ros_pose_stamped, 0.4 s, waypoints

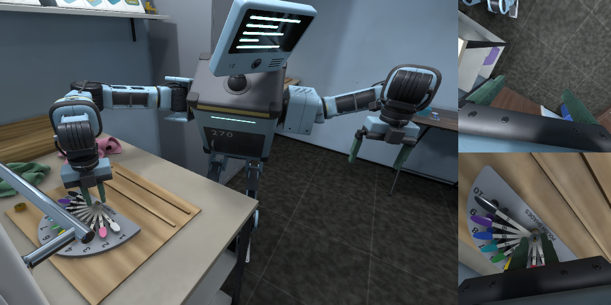R 564 -332 67, 0 0 -100, -61 79 0, 25. L 392 436 231, 0 0 -100, 0 100 0, 110. Base. Camera 1006 107 548, -86 -12 -50, -17 98 7
right_pose: {position: {x: 0.5643, y: -0.3325, z: 0.0674}, orientation: {x: 0.324, y: -0.946, z: -0.001, w: 0.002}}
right_gripper: {position: 0.0248}
left_pose: {position: {x: 0.3915, y: 0.4358, z: 0.2307}, orientation: {x: 0.000, y: -1.000, z: 0.000, w: 0.000}}
left_gripper: {position: 0.1100}
base: {forward: 0.0000, left: 0.0000, turn_left: 0.000}

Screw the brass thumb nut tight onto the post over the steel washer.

right_pose: {position: {x: 0.5660, y: -0.3453, z: 0.0867}, orientation: {x: 0.322, y: -0.947, z: 0.002, w: 0.002}}
left_pose: {position: {x: 0.3914, y: 0.4359, z: 0.2307}, orientation: {x: 0.000, y: -1.000, z: 0.000, w: 0.000}}
base: {forward: 0.0002, left: 0.0002, turn_left: 0.000}
